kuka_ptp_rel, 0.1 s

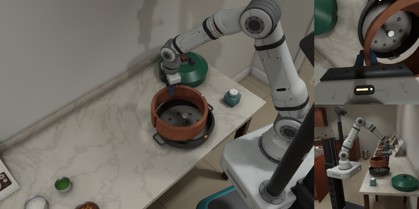R joints -33 26 110 -2 43 -50, 482 270 171, 3 -1 -100, -100 9 -3, 16. Torso joints 520. Base. Camera -339 706 1128, 60 -27 -75, -42 -91 0

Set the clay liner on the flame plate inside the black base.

PTP_REL {A1 0.60, A2 0.54, A3 0.07, A4 -0.17, A5 -0.53, A6 -2.98}
GRIP(0.6)
